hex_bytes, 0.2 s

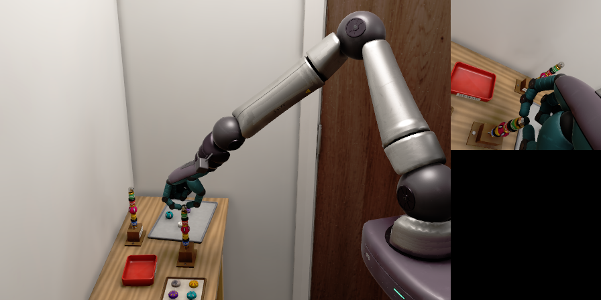R -111 686 1177, 0 100 -1, -94 0 33, 0, tips 11 35 107, 25 56 109, 6 44 76, -10 41 68, -21 40 61. Base. Camera 829, -1 41 91, 100 2 0

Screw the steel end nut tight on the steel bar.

800800800800800800FBC7D37BF80481D850807800800800800800800800800800800800800
